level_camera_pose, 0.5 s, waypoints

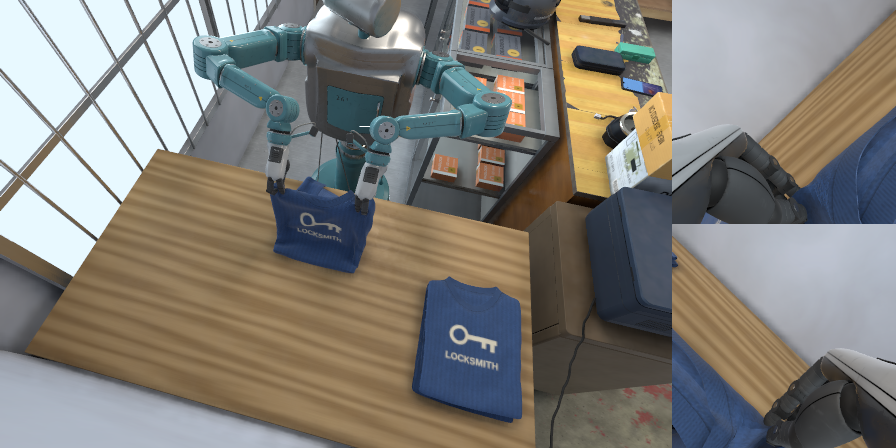R -125 830 574, -2 99 -11, -24 -11 -97, 0, tips 12 39 125, 22 48 125, 2 51 124. L 103 828 519, -2 99 -11, 24 11 96, 1, tips 15 -35 125, 21 -51 126, 3 -50 127. Base. Camera 1045, 4 87 49, 100 -4 0
R469707393498599489476489403000t500500500i500500500m500500500 L526707380498599489524511596001t500500500i500500500m500500500 B500500500

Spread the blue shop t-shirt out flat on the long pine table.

R464697373496599483476483404000t509541477i495474485m503489494 L521697359496599483524517596000t506457476i497527485m502518490
